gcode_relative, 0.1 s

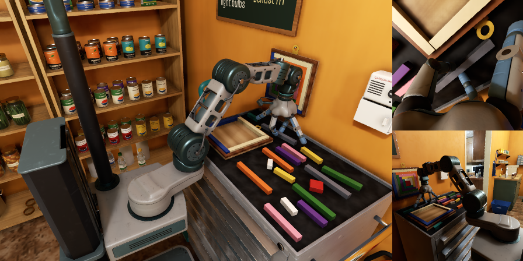R 672 77 982, 0 0 -100, 99 16 0, 15, tips 0 -17 157, 122 0 140, 0 17 157, -122 0 140. Base. Camera -34 -585 1567, 35 77 -54, 90 -43 -2

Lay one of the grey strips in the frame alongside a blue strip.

G91 G1 X0.0 Y0.0 Z0.0 A0.0 B0.0 C0.0 S0.1
